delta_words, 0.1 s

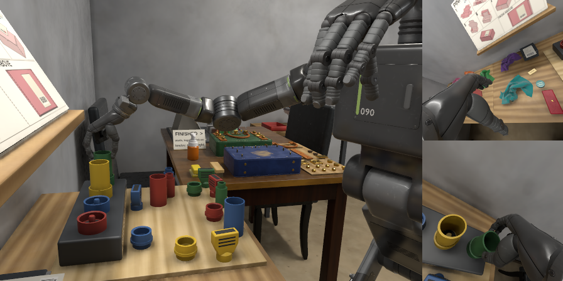R -324 266 941, -1 100 -1, -100 -1 -5, 44, tips 16 15 124, 24 75 126, 6 73 125, -10 43 56, -22 42 51. L 164 28 399, 0 100 0, 84 0 55, 96, tips 15 12 123, 21 -106 124, 4 -106 125, -13 -107 122, -28 -104 102. Base. Camera 434, 0 22 97, 100 -2 0

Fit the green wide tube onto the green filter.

R down 2 tipright 1 close 1t500499500i500501500m500501500r500500500l500500500 L left 2 tipaway 0 B500500500
